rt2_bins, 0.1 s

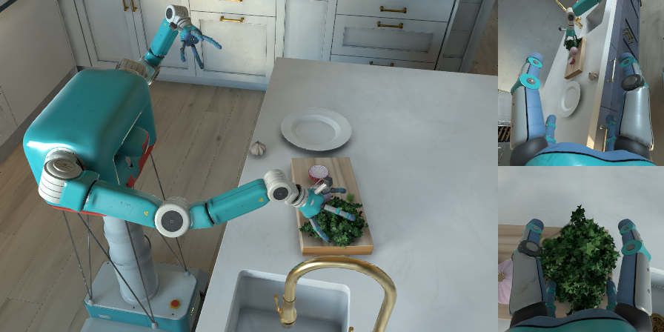R 771 -125 108, 76 21 -61, -23 -79 -56, 126, tips 0 -73 123, 72 0 123, 0 73 123, -73 0 123. L 239 427 278, 62 -71 -33, -77 -63 -8, 126, tips 0 73 123, 73 0 123, 0 -73 123, -73 0 123. Camera 704 -1046 1105, -14 73 -67, 98 19 -1

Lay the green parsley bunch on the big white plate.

0 128 128 128 128 128 128 0 128 128 128 128 128 128 128 128 128 128 128 128 128 128 128 128 128 128 0 128 128 128 128 128 128 128 128 128 128 128 128
